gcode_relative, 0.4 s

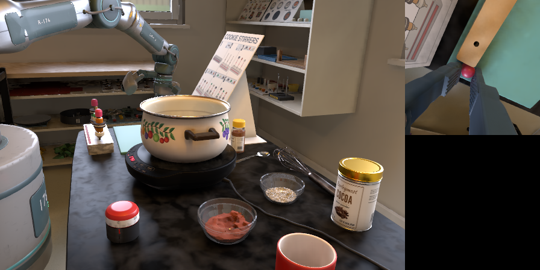R 520 539 25, -10 -2 -99, -96 -25 11, 20. Base. Camera 284 -710 397, 29 90 -32, 95 -30 2

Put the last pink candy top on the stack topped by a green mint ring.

G91 G1 X-0.6 Y-0.4 Z11.6 A0.0 B0.0 C0.0 S15.1
